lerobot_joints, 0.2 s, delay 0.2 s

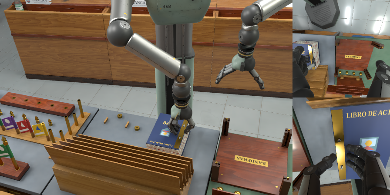R joints 85 8 -122 86 -57 -3 -80, 484 -28 112, 0 0 -100, -36 -93 0, 24, tips 0 -21 145, 23 21 146, 0 21 146, -23 19 146. L joints 108 49 -115 125 -73 5 51, 427 225 303, -2 -4 -100, 38 92 -4, 126, tips 0 93 134, 23 -90 136, 0 -91 136, -23 -91 136. Torso joints 890. Base. Camera 1560 -166 1165, -78 -1 -62, 4 100 -6
{"right_j1.pos": 84.7, "right_j2.pos": 8.1, "right_j3.pos": -121.7, "right_j4.pos": 85.9, "right_j5.pos": -57.0, "right_j6.pos": -2.9, "right_j7.pos": -80.2, "right_grip.pos": 19, "right_thumb_x.pos": 0.0, "right_thumb_y.pos": -20.8, "right_thumb_z.pos": 144.6, "right_index_x.pos": 23.0, "right_index_y.pos": 20.7, "right_index_z.pos": 146.2, "right_middle_x.pos": 0.0, "right_middle_y.pos": 20.7, "right_middle_z.pos": 146.3, "right_ring_x.pos": -23.0, "right_ring_y.pos": 19.0, "right_ring_z.pos": 146.5, "left_j1.pos": 107.8, "left_j2.pos": 49.4, "left_j3.pos": -114.8, "left_j4.pos": 124.5, "left_j5.pos": -72.8, "left_j6.pos": 4.9, "left_j7.pos": 50.8, "left_grip.pos": 100, "left_thumb_x.pos": 0.0, "left_thumb_y.pos": 92.6, "left_thumb_z.pos": 134.2, "left_index_x.pos": 23.0, "left_index_y.pos": -90.4, "left_index_z.pos": 135.9, "left_middle_x.pos": 0.0, "left_middle_y.pos": -90.7, "left_middle_z.pos": 135.8, "left_ring_x.pos": -23.0, "left_ring_y.pos": -90.6, "left_ring_z.pos": 135.5, "t1.pos": 890.5, "forward.pos": 0.0, "left.pos": 0.0, "turn_left.pos": 0.0}

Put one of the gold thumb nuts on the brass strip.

{"right_j1.pos": 85.0, "right_j2.pos": 8.2, "right_j3.pos": -121.5, "right_j4.pos": 86.2, "right_j5.pos": -57.2, "right_j6.pos": -2.8, "right_j7.pos": -80.1, "right_grip.pos": 30, "right_thumb_x.pos": 0.0, "right_thumb_y.pos": -28.6, "right_thumb_z.pos": 144.7, "right_index_x.pos": 23.0, "right_index_y.pos": 27.7, "right_index_z.pos": 146.8, "right_middle_x.pos": 0.0, "right_middle_y.pos": 26.2, "right_middle_z.pos": 146.5, "right_ring_x.pos": -23.0, "right_ring_y.pos": 27.5, "right_ring_z.pos": 146.7, "left_j1.pos": 107.8, "left_j2.pos": 49.4, "left_j3.pos": -114.9, "left_j4.pos": 124.5, "left_j5.pos": -72.8, "left_j6.pos": 4.9, "left_j7.pos": 50.8, "left_grip.pos": 100, "left_thumb_x.pos": 0.0, "left_thumb_y.pos": 92.7, "left_thumb_z.pos": 134.3, "left_index_x.pos": 23.0, "left_index_y.pos": -90.3, "left_index_z.pos": 135.9, "left_middle_x.pos": 0.0, "left_middle_y.pos": -90.2, "left_middle_z.pos": 136.4, "left_ring_x.pos": -23.0, "left_ring_y.pos": -90.5, "left_ring_z.pos": 135.6, "t1.pos": 890.5, "forward.pos": -0.1, "left.pos": 0.1, "turn_left.pos": 0.0}
